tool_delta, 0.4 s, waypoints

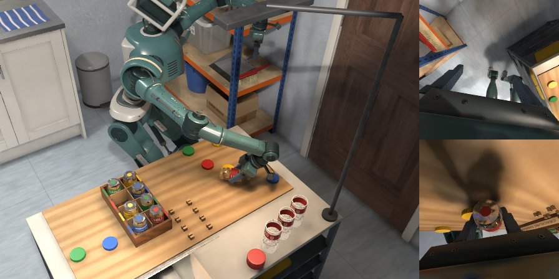R 143 1248 1183, -60 79 15, -24 0 -97, 51. L 265 1040 1811, 0 100 0, -19 0 -98, 110. Base. Camera 1292, 2 67 75, 100 -4 0

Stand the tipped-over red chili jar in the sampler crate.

R478506470500542501497 L500500500 B500500500
